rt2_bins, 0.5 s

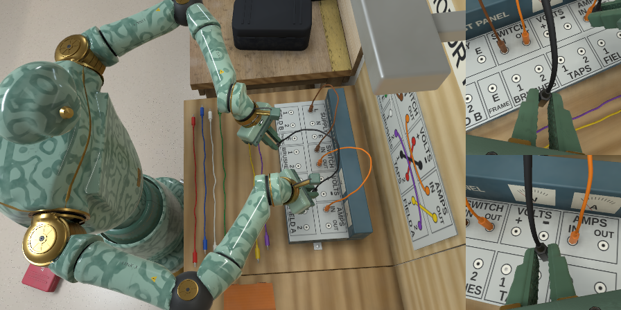R 670 -107 136, 60 17 -78, 36 -93 7, 12. L 582 32 177, 51 -26 -82, -57 -81 -10, 12. Base. Camera 513 -391 1109, -5 39 -92, 100 -6 -8

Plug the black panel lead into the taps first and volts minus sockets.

0 157 135 106 148 115 113 255 147 117 108 94 110 150 255 128 128 128
